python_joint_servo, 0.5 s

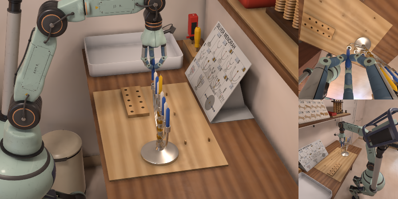R joints 8 4 72 2 92 88, 441 -53 317, -1 0 -100, -9 -100 0, 6, tips 0 -12 146, 10 6 146, -9 6 146. Torso joints 143. Base. Camera 27 -1601 1201, 21 81 -54, 97 -25 0
arm.servo_j([0.136, 0.074, 1.263, 0.028, 1.611, 1.533])
arm.gripper.move(0.006)
arm.move_thumb(0.000, -0.012, 0.146)
arm.move_index(0.010, 0.006, 0.146)
arm.move_middle(-0.009, 0.006, 0.146)
torso.move(0.143)
base.move(0.000, 0.000, 0.000)

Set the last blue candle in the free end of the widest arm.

arm.servo_j([0.142, 0.076, 1.271, 0.024, 1.601, 1.528])
arm.gripper.move(0.000)
arm.move_thumb(0.000, -0.002, 0.141)
arm.move_index(-0.003, -0.002, 0.138)
arm.move_middle(0.004, -0.003, 0.138)
